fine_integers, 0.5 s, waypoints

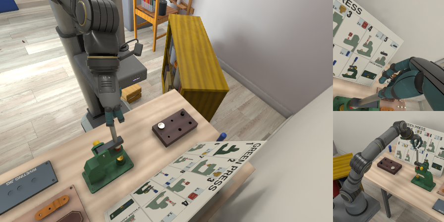R 522 -153 314, 0 -1 -100, 88 -47 0, 7, tips 11 32 106, 24 49 104, 3 52 104. Base. Camera 764 -235 672, -41 44 -80, 61 78 12
52241,-15274,31386,26894,16168,-119,650,1085,3158,10605,2399,4925,10397,257,5211,10419,0,0,0

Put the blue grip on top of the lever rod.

59807,821,22904,23366,20946,-92,3948,1158,1349,10545,2141,6547,10448,426,6561,10504,3,-10,-4
